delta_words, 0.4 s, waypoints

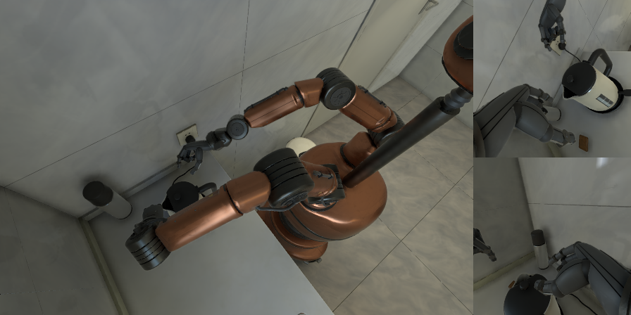R -131 696 320, -35 59 -73, -90 2 44, 23, tips 13 15 105, 13 64 106, 6 37 62, -9 33 56. L -184 701 146, -3 100 -9, 36 -7 -93, 45, tips 13 0 105, 13 -79 106, 5 -37 63, -8 -34 56. Camera 1016, 4 89 46, 100 -5 0

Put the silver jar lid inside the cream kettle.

done
